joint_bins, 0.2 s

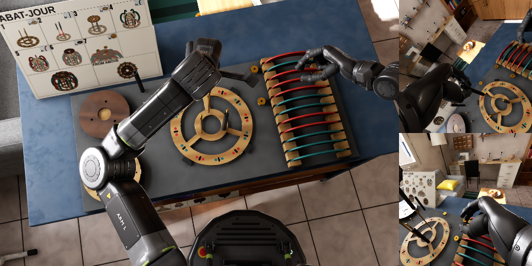R joints 75 46 -75 91 95 -36 35, 563 -79 236, -10 69 -71, 97 24 10, 14, tips 15 32 124, 24 61 126, 6 61 125, -10 40 66, -21 39 60. L joints 75 35 -44 103 55 -102 39, 525 171 330, 0 0 -100, -99 14 0, 5, tips 15 -37 124, 24 -56 126, 7 -58 125, -10 -43 56, -22 -42 51. Torso joints 323. Base. Camera 138 190 1165, 27 1 -96, 0 -100 -1

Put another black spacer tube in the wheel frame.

128 128 128 128 128 128 128 37 128 128 128 128 128 128 128 128 128 128 128 128 128 128 128 126 128 128 129 127 129 128 0 128 128 128 128 128 128 128 128 128 128 128 128 128 128 128 128 128 128 128
